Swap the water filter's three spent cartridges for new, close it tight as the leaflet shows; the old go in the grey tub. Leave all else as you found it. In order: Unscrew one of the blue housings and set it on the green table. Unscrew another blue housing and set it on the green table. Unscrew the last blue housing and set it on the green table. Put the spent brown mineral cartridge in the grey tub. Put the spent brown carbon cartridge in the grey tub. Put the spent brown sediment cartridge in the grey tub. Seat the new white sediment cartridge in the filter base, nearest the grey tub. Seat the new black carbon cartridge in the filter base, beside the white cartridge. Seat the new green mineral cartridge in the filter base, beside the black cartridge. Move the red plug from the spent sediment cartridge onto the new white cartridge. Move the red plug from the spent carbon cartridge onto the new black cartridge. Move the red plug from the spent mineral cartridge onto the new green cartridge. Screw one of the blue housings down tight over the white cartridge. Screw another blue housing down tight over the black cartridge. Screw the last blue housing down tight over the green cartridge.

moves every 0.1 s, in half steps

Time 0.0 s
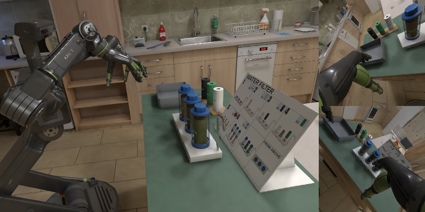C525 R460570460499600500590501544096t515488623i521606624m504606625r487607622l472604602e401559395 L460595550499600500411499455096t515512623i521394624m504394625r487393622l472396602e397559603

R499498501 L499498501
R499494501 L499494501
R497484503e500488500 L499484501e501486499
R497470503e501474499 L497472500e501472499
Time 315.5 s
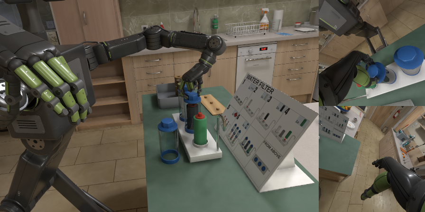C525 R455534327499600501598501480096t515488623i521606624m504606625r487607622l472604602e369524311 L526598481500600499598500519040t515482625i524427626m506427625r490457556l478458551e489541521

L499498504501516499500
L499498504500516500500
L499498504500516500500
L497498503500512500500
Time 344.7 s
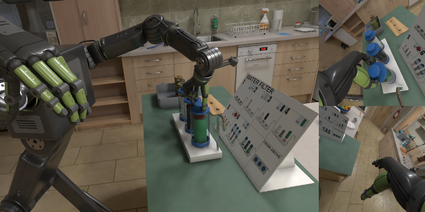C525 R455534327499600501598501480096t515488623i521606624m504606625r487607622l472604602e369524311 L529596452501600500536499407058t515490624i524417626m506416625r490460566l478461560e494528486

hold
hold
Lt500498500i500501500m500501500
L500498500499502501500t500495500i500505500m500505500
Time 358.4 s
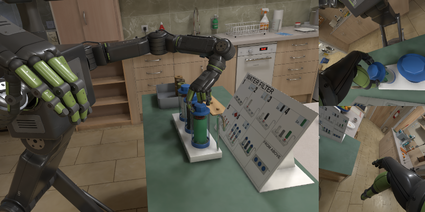C525 R455534327499600501598501481096t515488623i521606624m504606625r487607622l472604602e369525311 L530598452501600502584499555060t515490624i524416626m506416626r490459560l478460555e494544508

L497496503497396500500i500501500r500500502l500500502e468490598
L499496501497396500500r500500502
L497496500497398500500r500500502l501500502
L497498500497402500500e459472567
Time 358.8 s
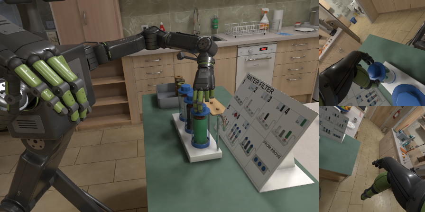C525 R455534327499600501598501481096t515488623i521606624m504606625r487607622l472604602e369525311 L530597452500600502521498598059t515490624i524417626m506416625r490459563l478461557e486541527

L497498500497408500500r500500502l500500502
L497496500497420500500l500500502e470454530
L497498500497430500500
L497498500499434499500r500501501
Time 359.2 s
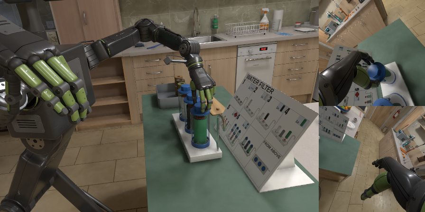C525 R455534327499600501598501480096t515488623i521606624m504606625r487607622l472604602e369524311 L530597452499600501466499594059t515490624i524417626m506416625r490459565l478461559e479532534

L497498500500436500500e489444489
L497498500499440501500e496462487
L499498501499440501500e503496494
L499500501500436500500e511522497
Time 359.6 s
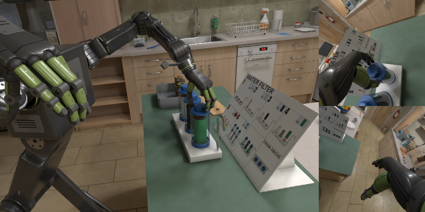C525 R455534327499600501598501480096t515488623i521606624m504606625r487607622l472604602e370524311 L530597452499600501423499564059t515490624i524417626m506416625r490460566l478461560e478525533

L500500503500424500500e520526486
L500498503500412500500
L499498501500404500500
L500498500500398500500
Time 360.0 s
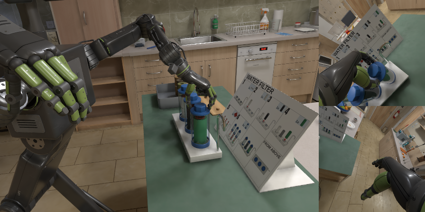C525 R455534327499600501598501481096t515488623i521606624m504606625r487607622l472604602e369524311 L530597452499600500401499515059t515490624i524417626m506416625r490460566l478461560e484527526

L499498501500396500500e535484411
L499498501501398501500
L497498503500398503500e525492407
L497500503500396503500e519496412
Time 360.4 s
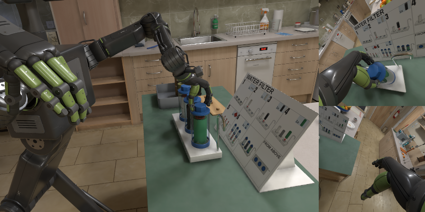C525 R455534327499600501598501480096t515488623i521606624m504606625r487607622l472604602e369524311 L530597452500600499425499434059t515490624i524417626m506416625r490460566l478461560e491525507

L499498504501396501500
L497500503500398503500e512510428
L497500503499398501500e507504431
L497498503500400500500e501500436
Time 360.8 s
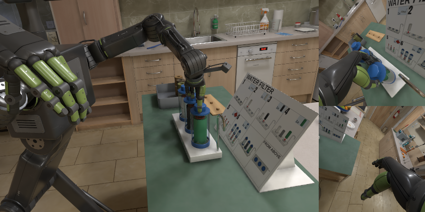C525 R455534327499600501598501480096t515488623i521606624m504606625r487607622l472604602e369524311 L530597452500600499493499400059t515490624i524417626m506416625r490460566l478461560e493526491

L496498501500418500500
L499496501500442500500
L499498504499468501500
hold
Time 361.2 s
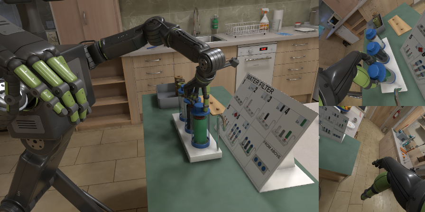C525 R455534327499600501598501480096t515488623i521606624m504606625r487607622l472604602e369524311 L530597452500600500539499408059t515490624i524417626m506416625r490460566l478461560e494529485

hold
L499498501500500500500
hold
hold
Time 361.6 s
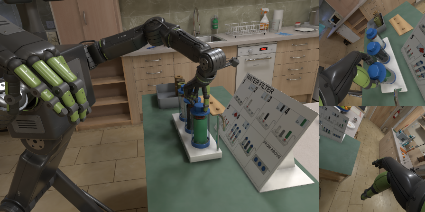C525 R455534327499600501598501480096t515488623i521606624m504606625r487607622l472604602e369524311 L530597452500600500539500408059t515490624i524417626m506416625r490460566l478461560e494529485

Lt500495500i500504499m500504500
L497500503501502499500t500494500m500505500
Li500505500
L499498501500502500500t500496500i500505500m500505500
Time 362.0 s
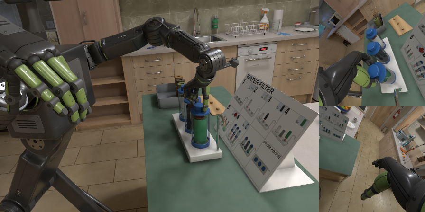C525 R455534327499600501598501481096t515488623i521606624m504606625r487607622l472604602e369524311 L530598452500600500539500408050t515485624i524421625m506420625r490460566l478461560e494529485

Lt500496500m500505500
Li500505500
L497498503500502500500t500501500i500504500m500504500
L499498504500506500500i500501500m500504500
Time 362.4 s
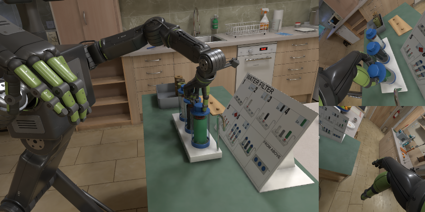C525 R455534327499600501598501480096t515488623i521606624m504606625r487607622l472604602e369524311 L530597452500600500538500407043t515483624i524426625m506425625r490460566l478461560e494529485

L499498504500524500500i500499500m500504500e496486504
L499498501499548499500t500494500i499503500m500502500
L499498501499574499500t501480497i499510499m500507498r500500498l501500498
L500498503500592500500t502468491i498516496m500513495r500500497e489468537
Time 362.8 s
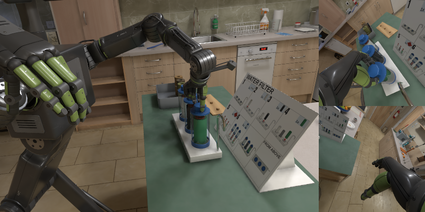C525 R455534327499600501598501480096t515488623i521606624m504606625r487607622l472604602e369524311 L530597452500600500504500400041t516482624i524426625m506427625r490460566l479461559e493525488

L500500503501600499500t502465489i498518495m500516494l501500497
L500498503500602497500t503465489i498520495m500518494r500500497l501500497e485470555
L500498503500602500500r500500497
L500498500500602500500l500500498
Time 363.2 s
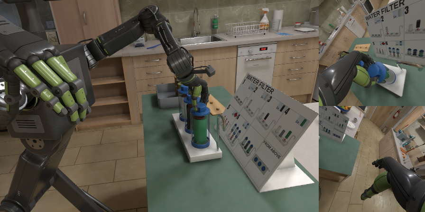C525 R455534327499600501598501481096t515488623i521606624m504606625r487607622l472604602e369524311 L530598453500600500433500426038t515481624i525427625m506428625r490460562l479461556e489519501

L499498499499602499500r500500497l500500498e476492581
L497498500499602499500
L496498499500602500500r500499497l500499498
L496498499500602500500t504469490i497518495m499517494l500499498e472538593
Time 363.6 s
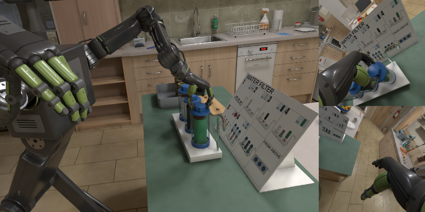C525 R455534327499600501598501480096t515488623i521606624m504606625r487607622l472604602e370525311 L530598453499600500400499494038t515480624i525427625m506428625r490460559l479460554e484520520

L496496499499594499500t504467490i497519495r500499498
L496496499499584499500t505466489i497520495m499518493r500499498l500499498
L494496497499576499500t504466489
L493496499497570500500r500499499l500499499
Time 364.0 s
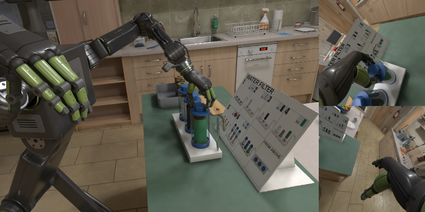C525 R455534328499600501598501480096t515488623i521606624m504606625r487607622l472604602e369525311 L530598452500600501414499551038t515480624i524426626m505428625r490459557l478459552e479526533

L496496499497566500500
L496496499500564500500e503548517
L496494499500566500500m501518493r499498499e510572513
L494494500499570501500e516580501
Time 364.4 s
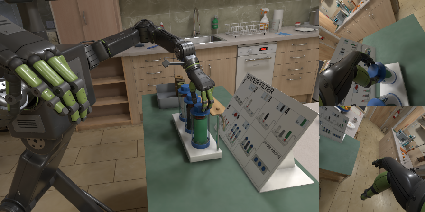C525 R455534327499600501598501480096t515488623i521606624m504606625r487607622l472604602e369525311 L530598452500600501455499589038t515480624i524426626m505428625r490458556l478459551e479536536

L494494500499564501500e517566491
L494494500499550501500
L493494501499538501500
L493494501499534501500
